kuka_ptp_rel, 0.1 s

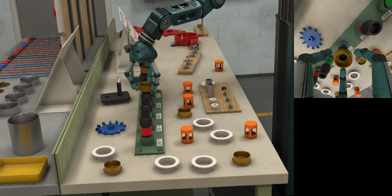R joints -38 36 52 -21 -53 -145, 537 316 137, 0 0 -100, -98 -19 0, 67, tips 0 -42 152, 36 21 152, -36 21 152. Torso joints 811. Base. Camera 548 1869 668, -1 -94 -35, -100 3 -7

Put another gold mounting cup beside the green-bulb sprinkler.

PTP_REL {A1 -0.02, A2 -0.25, A3 1.85, A4 0.37, A5 -1.51, A6 -0.66}
GRIP(66.4)
SET_thumb({thumb_x 0.0, thumb_y 1.0, thumb_z 0.0})
